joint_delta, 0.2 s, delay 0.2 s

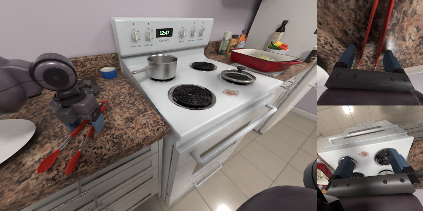R joints 117 147 -53 122 128 -113 15, 365 -496 1186, 0 0 -100, 0 100 0, 94. L joints 118 52 -74 111 93 -90 50, 637 29 931, 0 0 -100, -56 -83 0, 74. Torso joints 97. Camera 313 -43 1198, 68 -40 -61, -51 -86 0

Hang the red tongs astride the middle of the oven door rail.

L493498497500492505500500
